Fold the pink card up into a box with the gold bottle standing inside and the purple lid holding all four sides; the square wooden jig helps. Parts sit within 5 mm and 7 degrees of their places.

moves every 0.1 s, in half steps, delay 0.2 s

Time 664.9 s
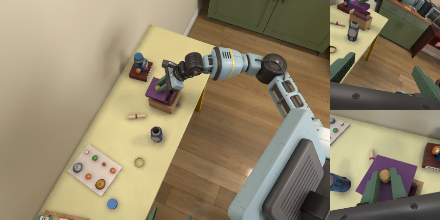C566 R485759384430571490483497599020e600728389 L502741256529535589595482477110e520768156

hold
R509506505
R516510509
R522514511
R520516507
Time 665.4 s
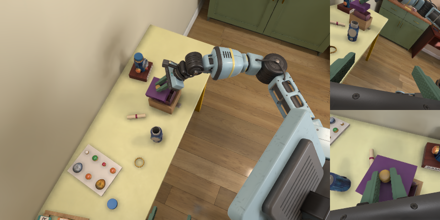C566 R486759385430571490483497599020e600728389 L502741256529535589595482477110e520768156

R513516506
R506514502
R506510502501500498500
R507506504
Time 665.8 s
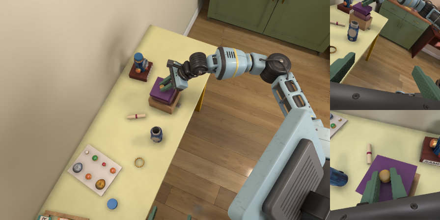C566 R490762387430571490483497599020e605729390 L502741256529535589595482477110e520768156

R509502505500500503500
R510504503498500506500
R509504502495500512500
R506506502494500516500
